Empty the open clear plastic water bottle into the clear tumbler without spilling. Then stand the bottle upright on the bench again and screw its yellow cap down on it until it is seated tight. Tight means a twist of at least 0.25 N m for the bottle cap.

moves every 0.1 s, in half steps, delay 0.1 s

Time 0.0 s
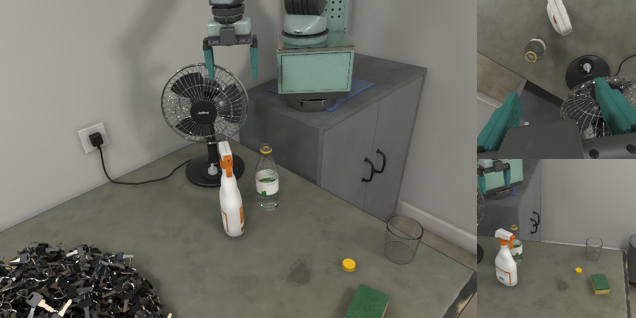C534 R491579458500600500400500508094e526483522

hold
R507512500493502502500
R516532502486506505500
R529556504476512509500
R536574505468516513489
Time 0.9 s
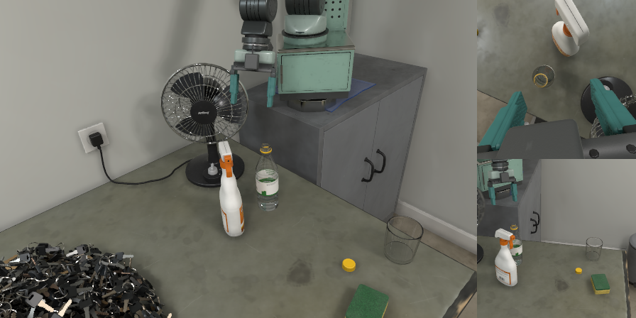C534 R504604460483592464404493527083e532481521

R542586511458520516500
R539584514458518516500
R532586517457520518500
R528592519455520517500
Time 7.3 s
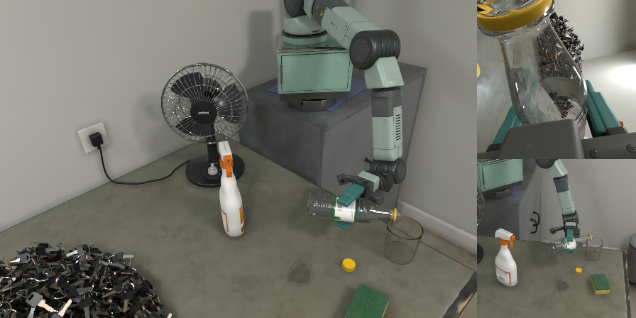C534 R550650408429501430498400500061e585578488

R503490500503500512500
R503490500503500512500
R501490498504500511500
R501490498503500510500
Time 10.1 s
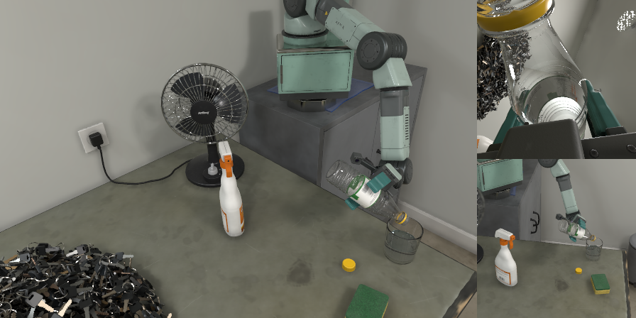C534 R559635406436474428554418482061e591581492

hold
hold
R490504503495500486500
R478512506490500473500
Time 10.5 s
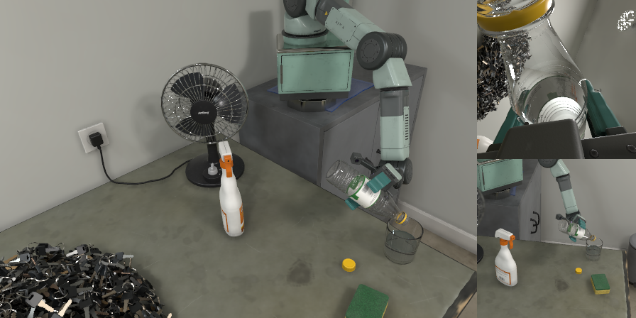C534 R558635406436475428552416483061e591581491

R466518512487500458504
R461522518485498446500
R460524523483498440500
R465528526482498437500
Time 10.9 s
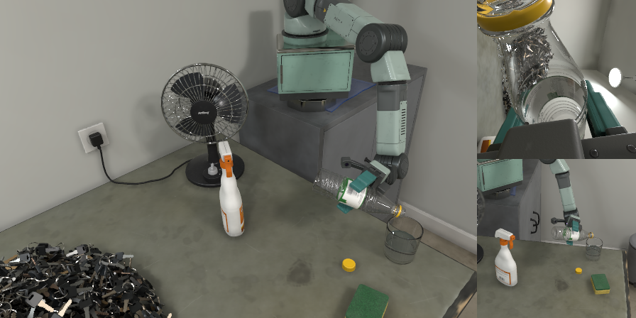C534 R551639409430492429519402493060e589572488

R468528529483498435500
R468528529485496434500
R467528530485496434500
R470528530485496436500
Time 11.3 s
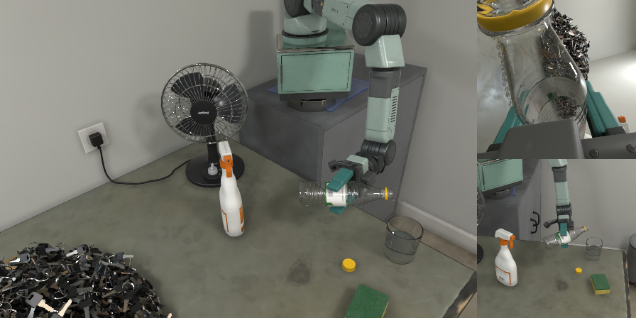C534 R544645415434515426474404504060e583559484

R471528528485496436500e445452484
R471528528483496435500e433458483
R471526528483498435500e425466484
R473524530485496436500e420472487
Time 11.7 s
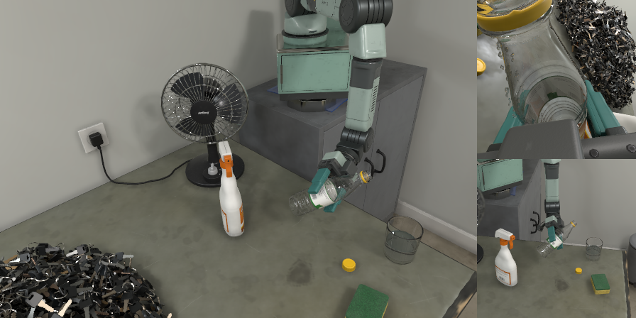C534 R538651421447534422434426512060e570550481

R474518528483496435500e407474491
R475514526483496435500
R476508525483496435500
R476506525485496436500
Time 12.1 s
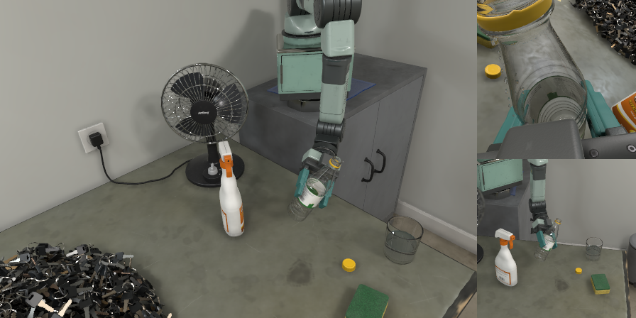C534 R533654427468545417408465516060e550546480

R482514521485496444500
R486526515486496455500
R492536511492498471500
R496534505498498486500
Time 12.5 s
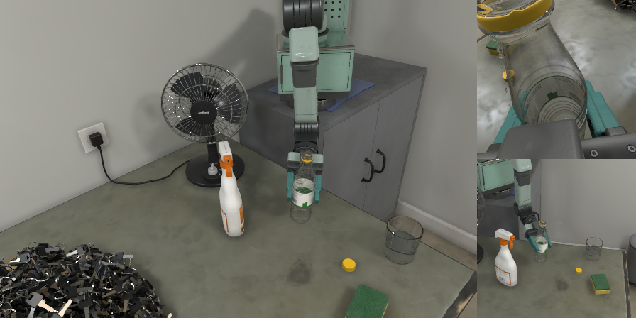C534 R530658430484546412401497516060e536548481

R499522502
hold
R499502502500500500500
hold
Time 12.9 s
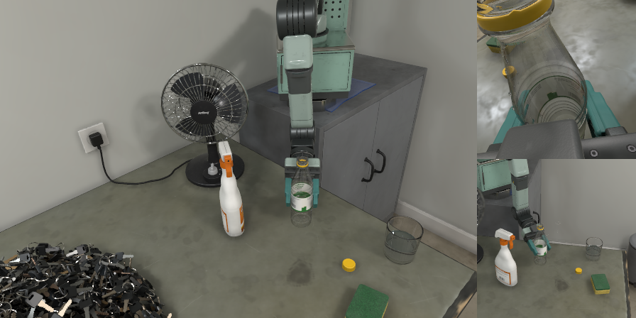C534 R530661431486545412401500515060e533553481

hold
hold
hold
hold
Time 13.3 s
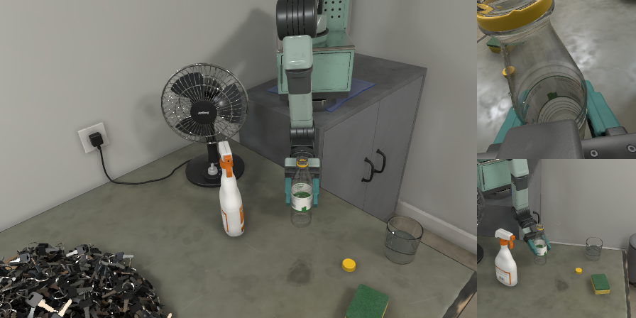C534 R530661431486545412401500515060e533553481

hold
hold
hold
hold
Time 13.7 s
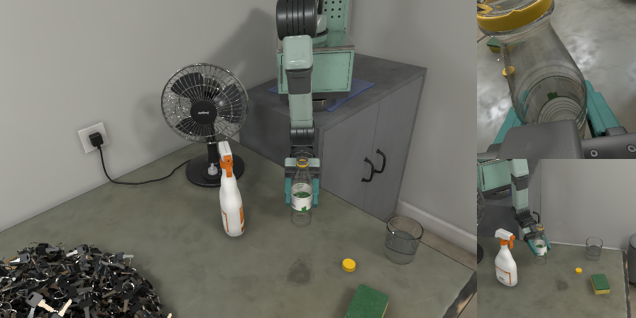C534 R530661431486545412401500515060e533553481

hold
hold
hold
hold
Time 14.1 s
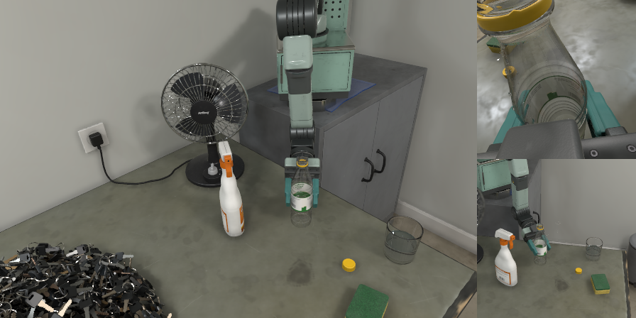C534 R530661431486545412401500515060e533553481

hold
R500502500500500500533
hold
hold
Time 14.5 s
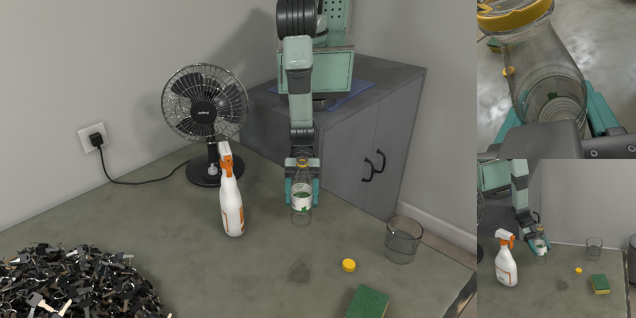C534 R530661431487545412401500515068e533553481

hold
hold
hold
R499500504
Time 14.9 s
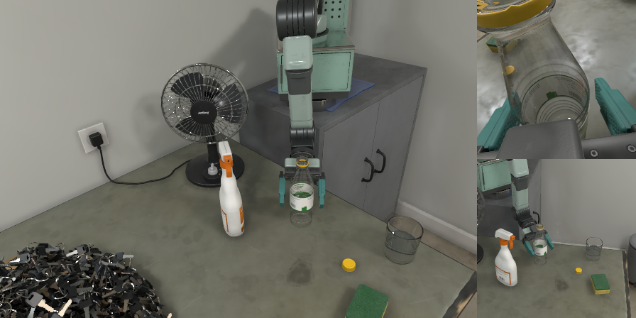C534 R530661431487545412401500515093e533553481

R504500525503500500500
R509500552507498500500
R523500577510496500500
R539500592513490500500
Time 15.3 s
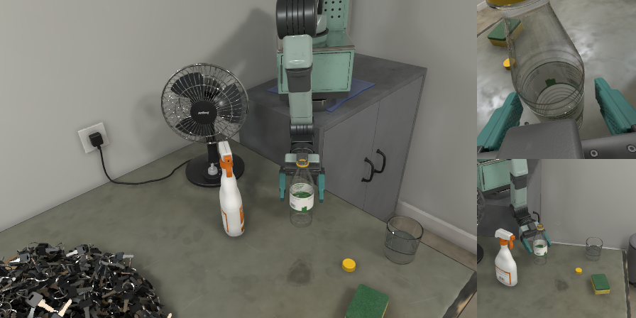C534 R532661440488549414401500514093e533552481

R567500585517484500500
R590500560523476500500
R608500519524470501500
R610500483526466502494
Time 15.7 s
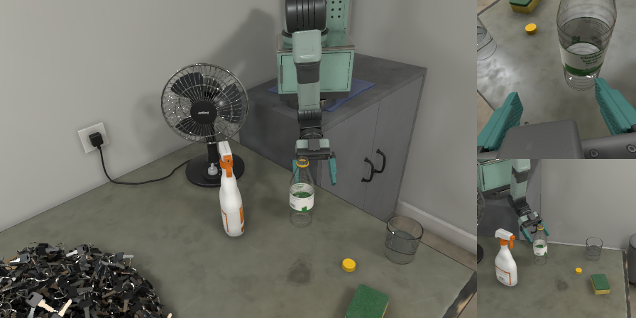C534 R548661453500561421400499499093e541546480

R602500447528464503500
R580500423529464504494
R551500405529472504494
R525500396531480506500
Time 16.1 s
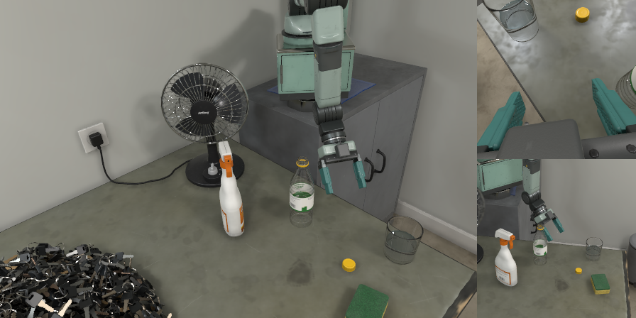C534 R566662438515575436403498475081e549536481

R496504395528494506494
R475510396525506506500
R465516394524516505494
R461518396520524503500
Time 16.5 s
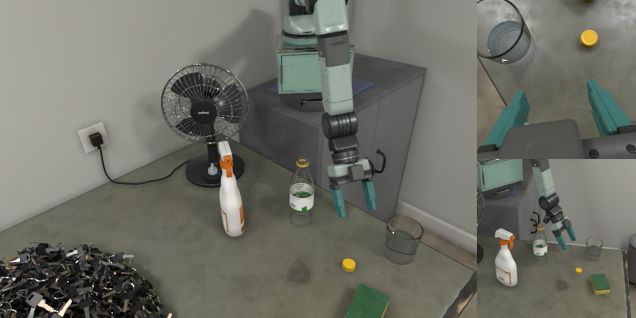C534 R563663416511586451403499476069e549539481

R460520400516528502494
R461520406512528501500
R470518423509524502494
R481514446506518499500
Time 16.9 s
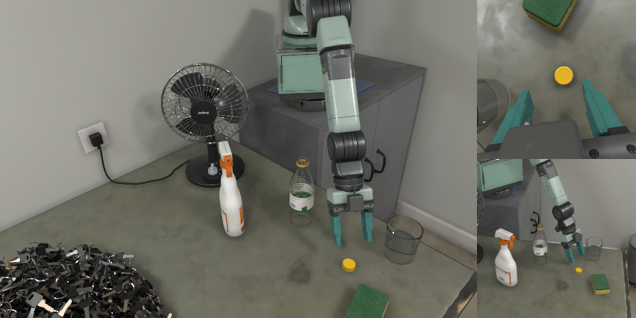C534 R555667397502591459400500494057e552556479

R490508470503510500494
R494502488
hold
hold
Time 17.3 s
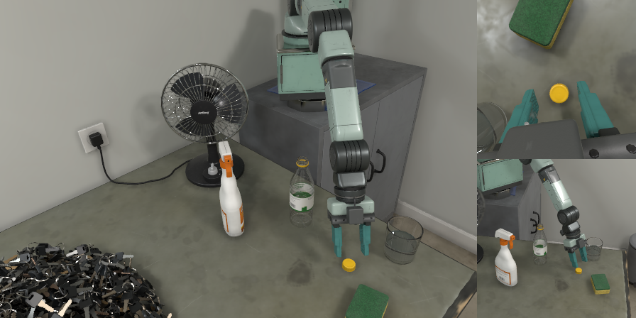C534 R554668394501592460400500499051e552561479

R500516500
R500532500
R500544503
R500540500
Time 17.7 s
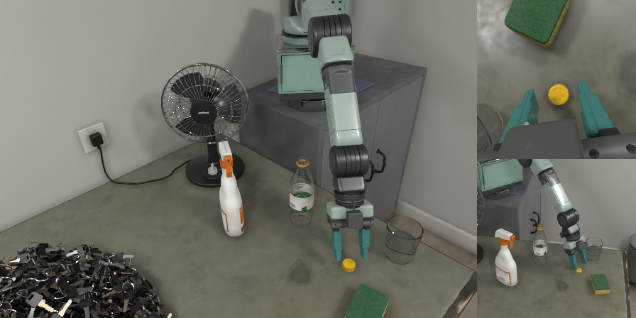C534 R554673394501592460400500499051e552567480

R500536500
R500528500500500500460
R500516500498500499460
R500506500500500500460
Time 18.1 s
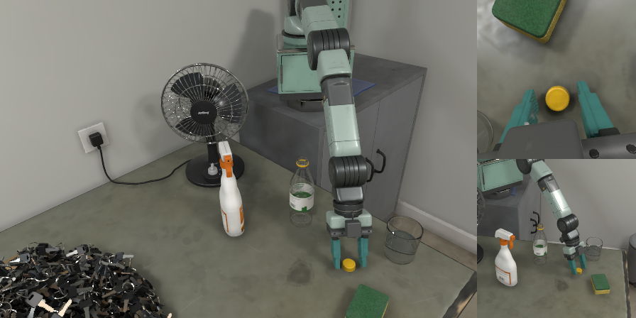C534 R554679394501592460400500499039e552574481

R500500500500500500461
hold
hold
R500496500
